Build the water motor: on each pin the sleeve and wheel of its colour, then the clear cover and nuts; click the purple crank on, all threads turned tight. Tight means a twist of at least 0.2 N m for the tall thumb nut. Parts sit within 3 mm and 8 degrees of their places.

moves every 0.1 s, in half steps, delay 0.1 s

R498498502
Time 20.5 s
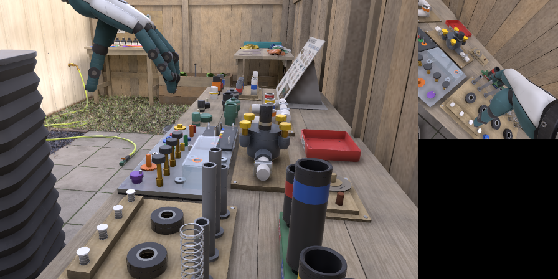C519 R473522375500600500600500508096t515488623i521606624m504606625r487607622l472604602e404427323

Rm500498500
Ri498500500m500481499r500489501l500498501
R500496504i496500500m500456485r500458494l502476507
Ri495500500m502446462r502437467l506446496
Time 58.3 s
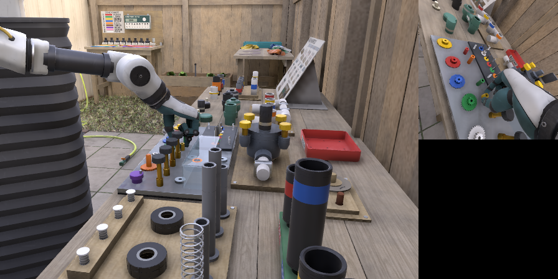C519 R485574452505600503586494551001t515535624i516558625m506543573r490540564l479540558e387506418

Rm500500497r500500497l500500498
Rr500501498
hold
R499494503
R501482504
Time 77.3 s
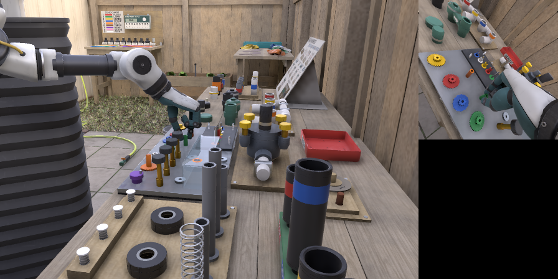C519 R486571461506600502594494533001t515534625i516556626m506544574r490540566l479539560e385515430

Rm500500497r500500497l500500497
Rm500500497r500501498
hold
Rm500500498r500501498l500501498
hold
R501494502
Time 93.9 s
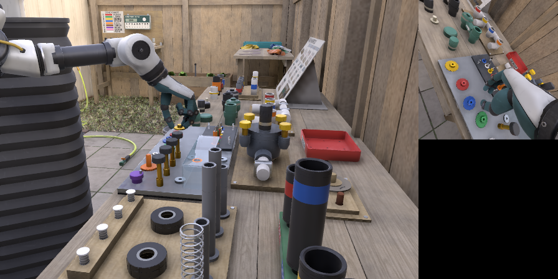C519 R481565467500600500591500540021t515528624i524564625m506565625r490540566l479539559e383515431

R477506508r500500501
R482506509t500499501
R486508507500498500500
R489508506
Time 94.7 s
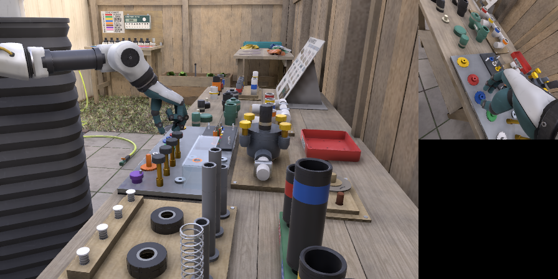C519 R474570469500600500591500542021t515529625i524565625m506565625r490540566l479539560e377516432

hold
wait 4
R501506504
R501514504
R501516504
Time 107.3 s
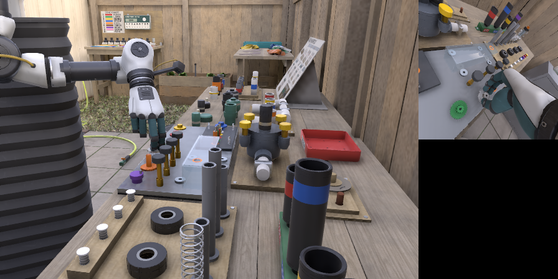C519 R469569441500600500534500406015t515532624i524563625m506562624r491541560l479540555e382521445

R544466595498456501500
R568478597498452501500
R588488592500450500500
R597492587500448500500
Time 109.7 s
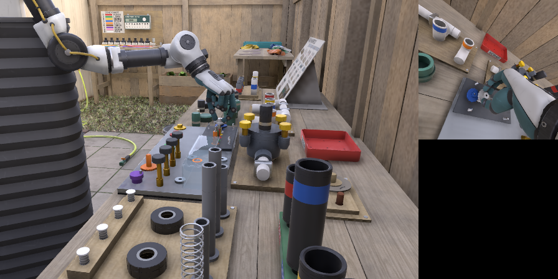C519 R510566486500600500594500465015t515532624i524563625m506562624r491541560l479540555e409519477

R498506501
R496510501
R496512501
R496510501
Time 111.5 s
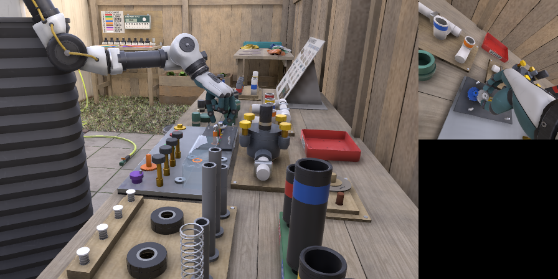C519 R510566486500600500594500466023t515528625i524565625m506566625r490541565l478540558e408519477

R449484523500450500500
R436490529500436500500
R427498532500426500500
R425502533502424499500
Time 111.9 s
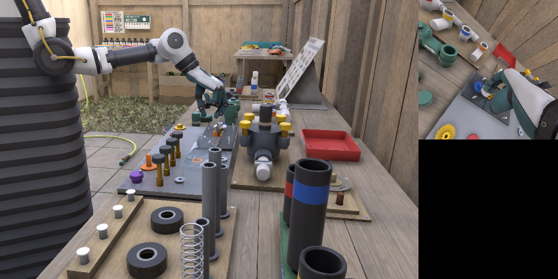C519 R501563490500600499600500496021t515528625i524565625m506565625r490540566l479539559e399522473

R425508533502426499500
R429510532500430500500
R440514528500438500500
R451518524501448502500
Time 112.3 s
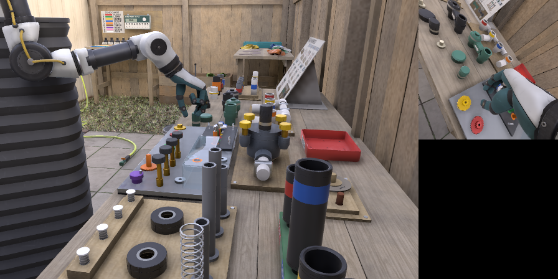C519 R487565496500600499590500544021t515529625i524565625m506565625r490540566l479539559e389524467

R466522517501464502500
R478524510501478502500
R489518506
hold
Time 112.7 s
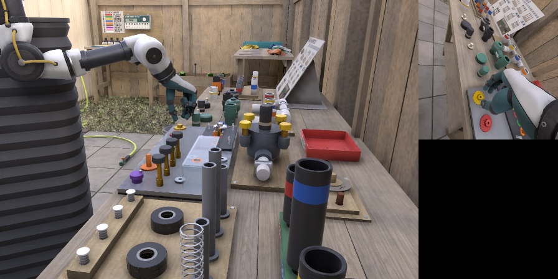C519 R480569499500600499575500566021t515529625i524565625m506565625r490540566l479539559e386524464

hold
hold
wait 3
R500504500
R503510501
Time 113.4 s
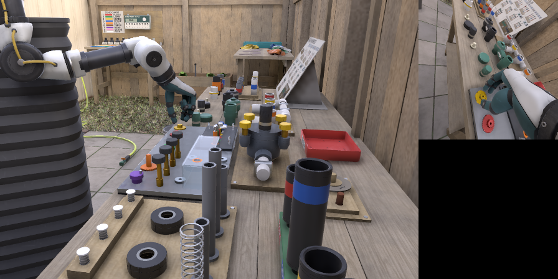C519 R479570500500600500574500567021t515529625i524565625m506565625r490540566l479539559e386524464

R503514501
R501512502
R498512501
R498510501
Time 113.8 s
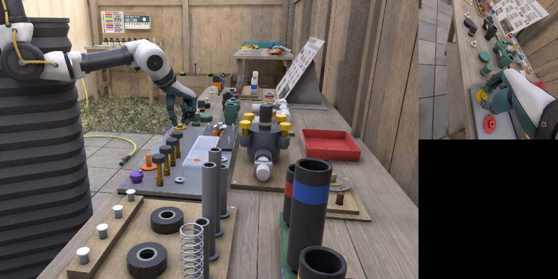C519 R480573500500600500574500567021t515529625i524565625m506565625r490540566l479539559e386524464

hold
R499500503
hold
Rt500506500i500496500m500495500
hold
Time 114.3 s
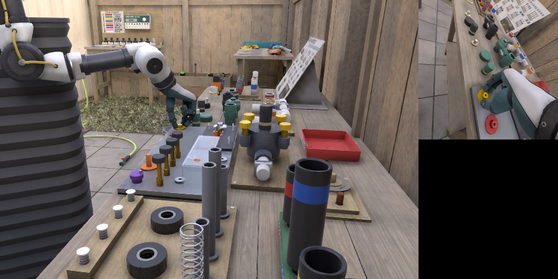C519 R480575500500600500574500567021t515529625i524565625m506565625r490540566l479539559e386524464

Rt500506499i500495500m500495500
Rt500501499i499500500m500495500
Rt500503499i500499499m501500500
Rt501507498i499496499m500499499r500500499l500500499
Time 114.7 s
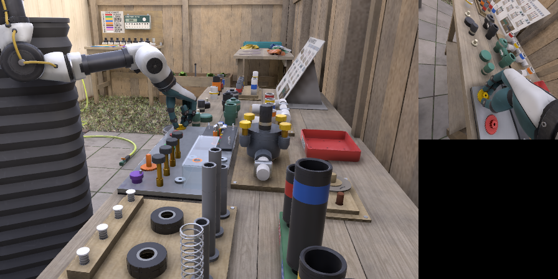C519 R480574500500600500574500567014t515532625i524563626m506559625r490540566l479539559e386524464

Rt501508498r500500497l500500498
Rl500500497
Rr500500497
Rl501501498
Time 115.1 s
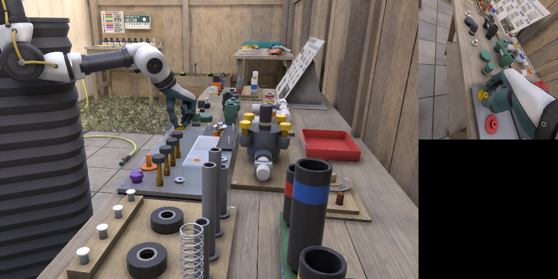C519 R479575500500600500574500567013t514533624i524563626m506558624r490540563l479539557e386524464

Rr500501498l501501498
hold
hold
R501500502r500501499l500500499
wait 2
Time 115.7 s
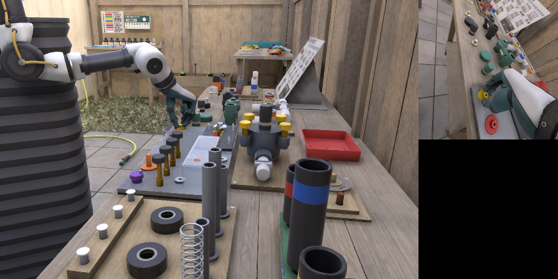C519 R480575500500600500574500567013t514533624i524563626m506558624r490541560l479540554e386524464

hold
R501498502
R501494502
R502482499500502500500
R508470497500506500500
R521466486500520500500
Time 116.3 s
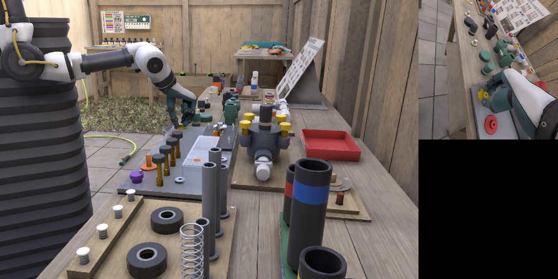C519 R480574499500600500574500567013t514533624i524564626m506558624r490541560l479540554e386524464

R536468477500536500500
R553470464499554498500
R566470458499564498500
R572470453500570500500
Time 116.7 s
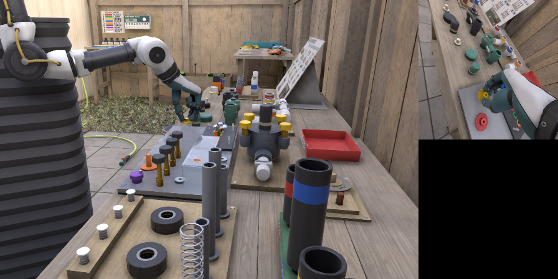C519 R486568495500600500587500549013t514533624i524564626m506558624r490541560l479540554e389524464

R574472450498572501500
R569474454497568499500
R562476459497562499500
R550480467499552498500
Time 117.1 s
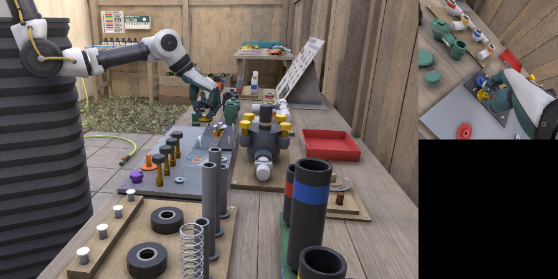C519 R500563485500600500600500505013t514533624i524564626m506558624r490541560l479540554e398522466

R537486474500540500500
R522502484500526500500
R509516490
R501514497497504499500
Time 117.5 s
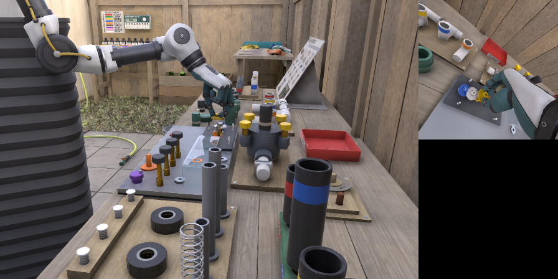C519 R508561480500600501597500476013t514533624i524564626m506558624r490541560l479540554e406520469

hold
R499498503
hold
hold
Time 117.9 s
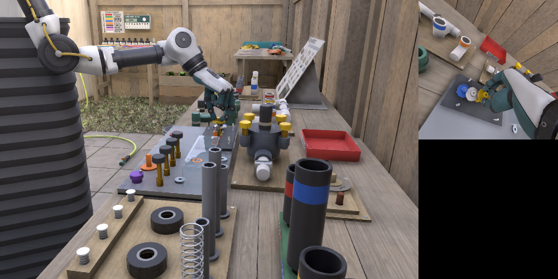C519 R509563479500600500597500474013t514533624i524564626m506558624r490541560l479540554e406520469

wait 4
R496496501
hold
hold
R498496501
hold
hold
R498498501
R498502501
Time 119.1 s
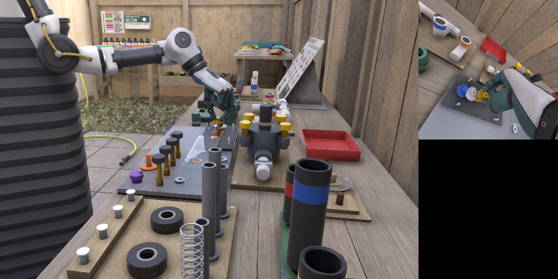C519 R509563479500600500597500474013t514533624i524564626m506558624r490541560l479540554e406520469

R498504501
R498506501
R498506501
R498506501
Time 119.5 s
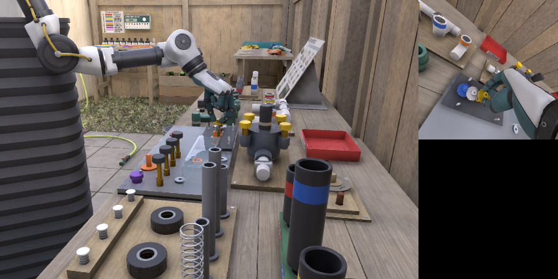C519 R509565479500600499597500474013t514533624i524564626m506558624r490541560l479540554e406520469

R498508501
R498512501
R498512501
R498506501
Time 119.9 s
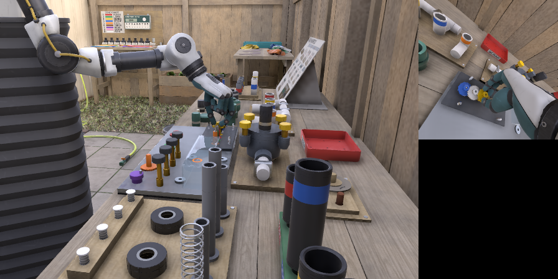C519 R509567479500600499597500475012t515533624i524564626m506558624r490541560l479540554e406520469

hold
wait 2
Rt501505499i499495498m500501500l500500501
Rt500501500i500498499m500503501r500500502l500500502
Rt500497500i500500499m500506501r500498503
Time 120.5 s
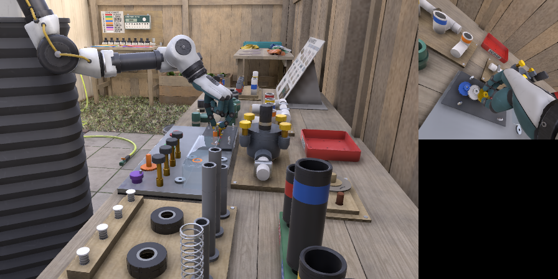C519 R509568479500600500597500474013t515533624i524564626m506558624r490541560l479540554e406520470

Rt500495500i500501500m500506501r500498504l500500502
Ri500501500
Rr500500502l500500502
hold
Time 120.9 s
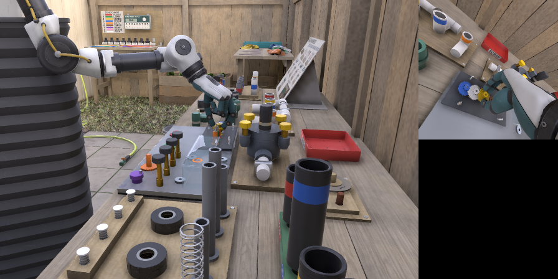C519 R509568479500600499597500474020t515529624i524565626m506565625r490539564l478540557e406520469

Rr500501501
Rl501499502
R499494503
R498486501
R494472502
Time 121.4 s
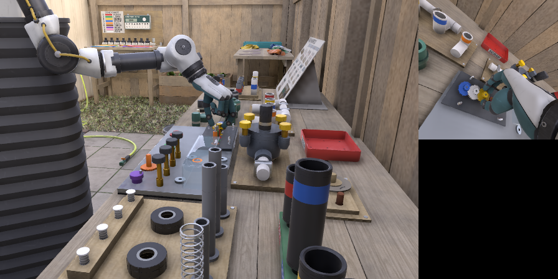C519 R509567479500600499597500474021t515528624i524565626m506565626r490540566l479539560e406520470

R478466504500492500500
R452468509500478500500
R421482511500462500500
R392496513500450500500
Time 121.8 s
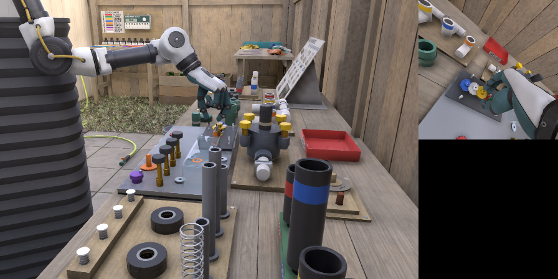C519 R503562480500600500599500483021t515528624i524565626m506565626r490540566l479539560e402522468

R384510514500448500500
R394522512501452502500
R421532511501464502500
R452538509501476502500
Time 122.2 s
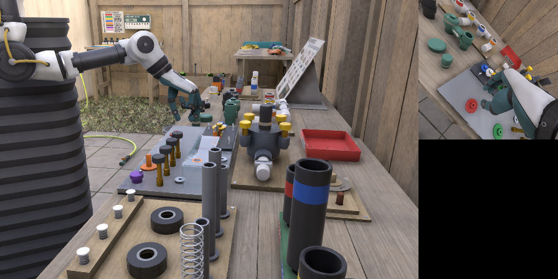C519 R482565482500600499599500516021t515528624i524565626m506565626r490540566l479539560e383524459

R477530506
R492516503500496500500
hold
hold
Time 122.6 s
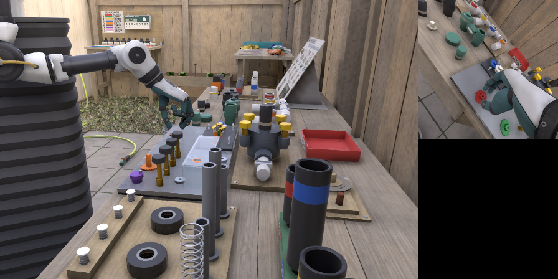C519 R478570483500600500597500524021t515528624i524565626m506565626r490540566l479539560e377524457

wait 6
R501498504
hold
hold
hold
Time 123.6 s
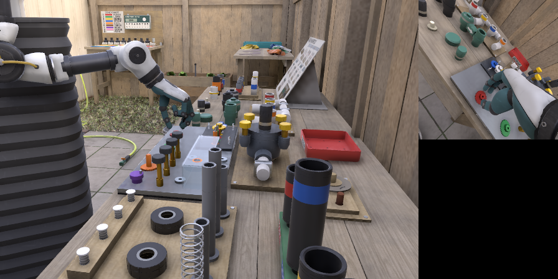C519 R478570483500600500597500524021t515528624i524565626m506565626r490540566l479539560e377524457

R501504502
R501512502
R501514502
R499514503
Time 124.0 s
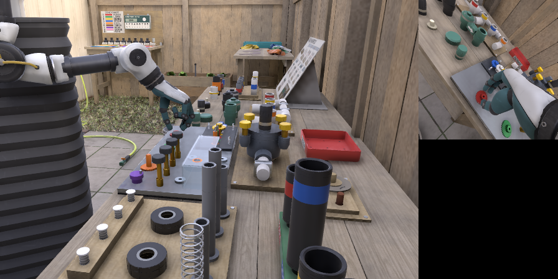C519 R478572483500600500597500524021t515528624i524565626m506565626r490540566l479539560e377524458

R499510503
R499510503
hold
R500502500
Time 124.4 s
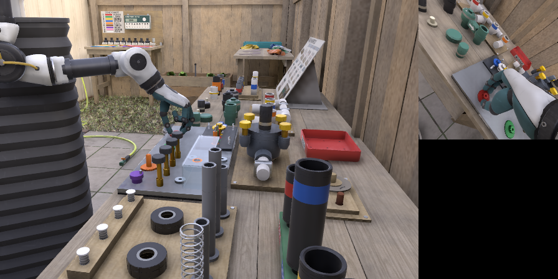C519 R478574483500600500597500524021t515528624i524565626m506565625r490540566l479539560e377524458

hold
Rt500505500i500494500m500495500
R499500503
Rt500505500i500493500m500495500
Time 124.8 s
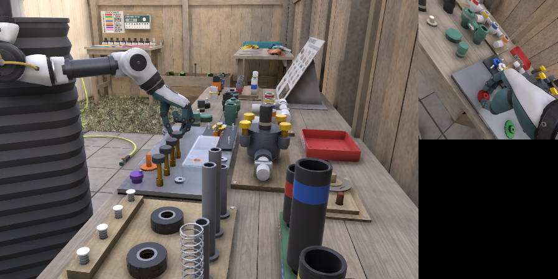C519 R478575483500600500597500524016t515531625i524562626m506562625r490540566l479539560e377524458

Rt500500499i499498499m500495500
Rm500495500
Rt501504499i499496499m500500499
Rt501508499i499494499m500500499r500500498l500500498
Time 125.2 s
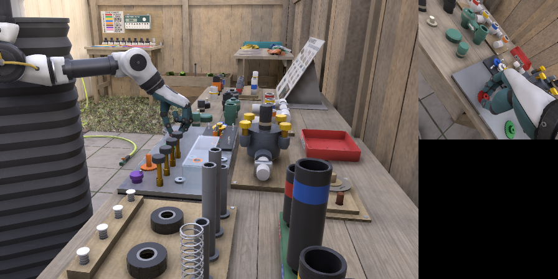C519 R478574483500600500597500524013t514530624i524560625m506557625r490540566l479539560e377524458

Rr500500497
Rl500500497
Rr500500497
Rl500500498
Rr499501498l500501498
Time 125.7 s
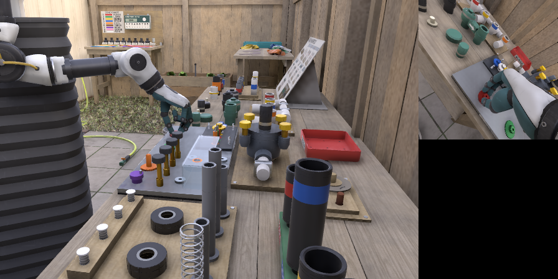C519 R478574483500600500597500524010t515533624i524560626m506558624r491540562l479539556e377524458

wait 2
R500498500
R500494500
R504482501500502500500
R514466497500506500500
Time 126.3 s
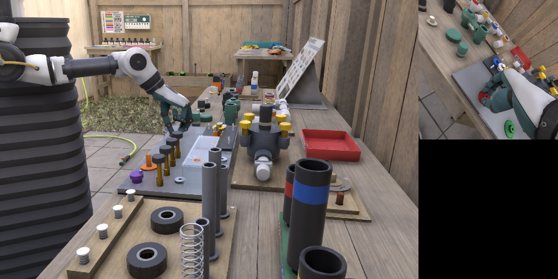C519 R478574483500600500597500523008t515534624i523557626m506558625r490541561l478540555e377524458

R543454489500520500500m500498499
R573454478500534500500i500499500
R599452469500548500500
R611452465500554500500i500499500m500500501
